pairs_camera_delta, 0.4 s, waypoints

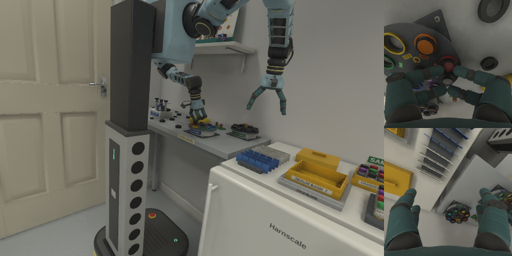R 297 -81 764, -7 91 41, -95 -18 24, 112, tips 19 -66 131, 19 66 131, -19 66 131, -19 -66 131. L 38 -33 1076, 13 93 35, -40 -27 88, 13, tips 19 15 109, 19 -14 110, -19 -9 106, -19 7 106. Base. Camera 1130, 11 -96 -25

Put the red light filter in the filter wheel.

R: position x=+0 y=+0 z=+0 thumb thumb_x=+0 thumb_y=+0 thumb_z=+0 index index_x=+0 index_y=+0 index_z=+0 middle middle_x=+0 middle_y=+0 middle_z=+0 ring ring_x=+0 ring_y=+0 ring_z=+0 | L: position x=-1 y=+8 z=+3 grip=-13 thumb thumb_x=+0 thumb_y=-7 thumb_z=-4 index index_x=+0 index_y=+12 index_z=-10 middle middle_x=+0 middle_y=+5 middle_z=-3 ring ring_x=+0 ring_y=-4 ring_z=-3 | base forward=+0 left=+0 turn_left=+0.0
